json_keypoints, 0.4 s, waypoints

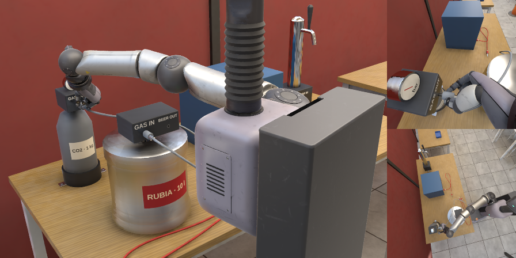R 714 -73 299, 73 9 -67, -35 -80 -49, 2, tips 7 31 103, 13 53 106, 6 38 53, -9 36 47. Base. Camera -391 568 749, 64 -65 -41, -72 -69 -4
{"arm": {"points": [626.3, -84.2, 379.9, 718.1, -64.1, 304.5, 710.3, -82.0, 293.5], "thumb": [6.7, 30.5, 102.8], "index": [12.8, 53.0, 105.5], "middle": [5.6, 38.0, 52.6], "ring": [-8.6, 35.7, 46.7]}, "base": [0.0, 0.0, 0.000]}

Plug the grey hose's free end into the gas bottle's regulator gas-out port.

{"arm": {"points": [624.2, -84.8, 376.7, 716.8, -62.6, 302.6, 708.5, -82.2, 290.5], "thumb": [12.3, 23.1, 104.0], "index": [12.8, 55.9, 104.5], "middle": [5.7, 36.0, 60.0], "ring": [-8.6, 32.7, 53.0]}, "base": [0.2, 0.0, 0.000]}
